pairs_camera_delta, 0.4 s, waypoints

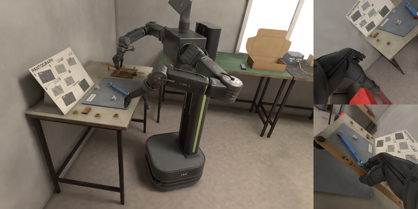R -277 -271 1520, -6 84 53, -45 46 -77, 16, tips 12 25 104, 20 54 105, 6 53 105, -8 35 47, -18 35 43. L -89 6 950, -6 85 52, 97 18 -18, 81, tips 13 10 103, 18 -89 104, 3 -90 105, -11 -90 102, -24 -88 86. Base. Camera 699, 6 -85 -52

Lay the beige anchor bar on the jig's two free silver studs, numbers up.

R: position x=-15 y=+87 z=-142 rotation rx=-1.2 ry=+8.9 rz=+6.2 grip=-15 thumb thumb_x=+0 thumb_y=+9 thumb_z=-2 index index_x=+0 index_y=-3 index_z=-1 middle middle_x=+0 middle_y=-5 middle_z=-2 ring ring_x=+0 ring_y=+0 ring_z=+0 little little_x=+0 little_y=+0 little_z=+0 | L: position x=+0 y=+0 z=+0 rotation rx=+0.1 ry=+0.0 rz=+0.0 | base forward=+0 left=+0 turn_left=+0.0
